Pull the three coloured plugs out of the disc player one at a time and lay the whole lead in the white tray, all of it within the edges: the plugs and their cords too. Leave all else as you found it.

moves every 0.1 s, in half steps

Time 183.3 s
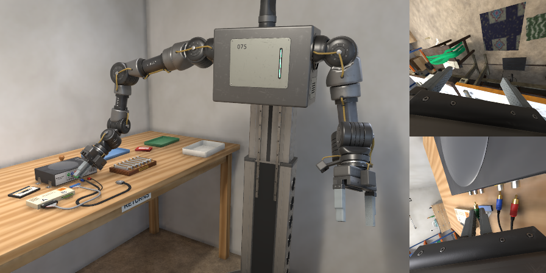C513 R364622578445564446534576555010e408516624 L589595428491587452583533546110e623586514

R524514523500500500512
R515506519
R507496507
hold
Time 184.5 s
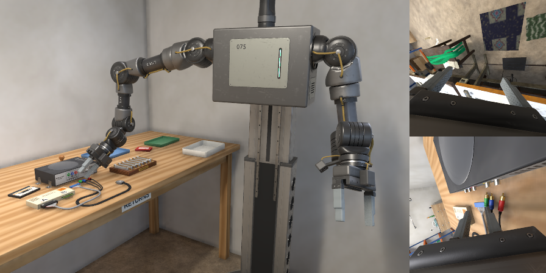C513 R369619582445564446534576555032e408513626 L588594428491587452583533546110e623586513

R543438475527482502500
R548446448540470500500
R547464428548462498500
R544482416550456497500
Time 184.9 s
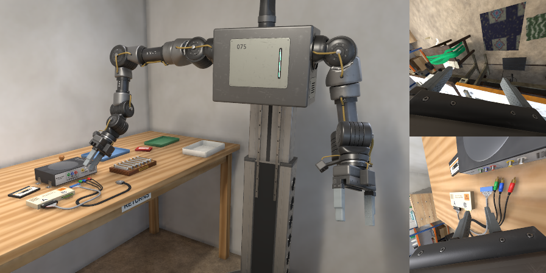C513 R378609574454576455522559578032e407497629 L589594428491587452583533546110e623586514

R540492413549454495500
R535500414547452492500
R533502410546450490500
R533506410545450488500
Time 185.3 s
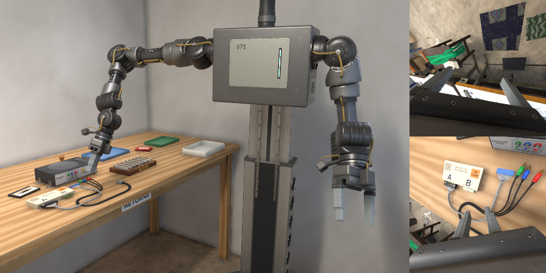C513 R386609556470590469493530595032e405501623 L588594428491587452583533545110e623586513

R534508412541450486500e477566403
R536512411539448483500e478562379
R535514414536448482500
R535520424531450482500
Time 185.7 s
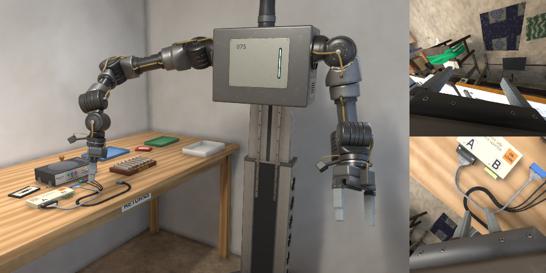C513 R393611539488599488460507591032e401514601 L588594428491587452583533545110e623586513

R533520436524458482500
R526516455518470487500
R516510473511482491500
R507506489
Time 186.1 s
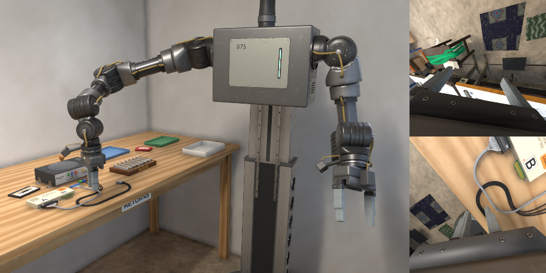C513 R398614529500600499440500580032e402520584 L588594428491587452583533546110e623586514

R502502499502498499500
hold
R500500500
hold
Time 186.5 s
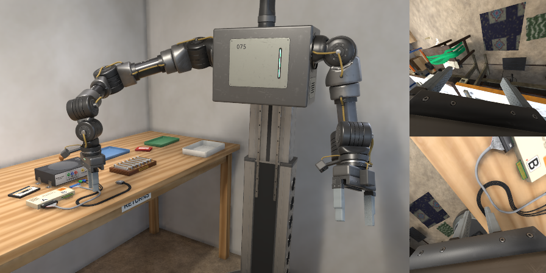C513 R398615529500600500440500580032e402520583 L588594428491587452583533546110e623586514

R499506498500502500495
R496518500500508500500
R494534502500516500500
R493548500500524500500
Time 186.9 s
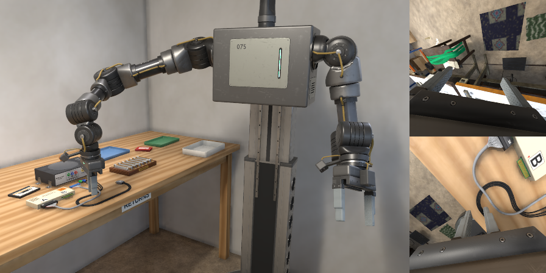C513 R397620529500600500446500584027e403522582 L588594428491587452583533546110e623586514

R494550502500522500500
R496540500
R500530500498504501500
R500524500
